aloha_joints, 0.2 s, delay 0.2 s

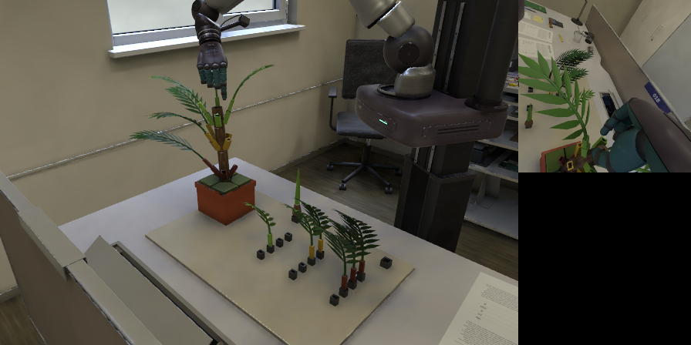R joints 31 43 -5 77 36 87 -125, 489 -178 378, -11 7 -99, 16 99 5, 11, tips 15 29 125, 15 65 125, 6 44 74, -10 40 65, -22 39 59. Torso joints 825. Base. Camera 666 879 673, -22 -86 -45, -97 25 -1
[0.545, 0.757, -0.087, 1.351, 0.623, 1.510, -2.182, 0.11, 0.015, 0.029, 0.125, 0.015, 0.065, 0.125, 0.006, 0.044, 0.074, -0.010, 0.040, 0.065, -0.022, 0.039, 0.059, 0.825, 0.000, 0.000, 0.000]

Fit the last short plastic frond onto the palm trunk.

[0.326, 0.686, -0.089, 1.391, 0.297, 1.451, -2.284, 0.10, 0.015, 0.029, 0.125, 0.016, 0.065, 0.126, 0.006, 0.044, 0.074, -0.010, 0.040, 0.066, -0.021, 0.039, 0.058, 0.825, 0.000, 0.000, 0.000]
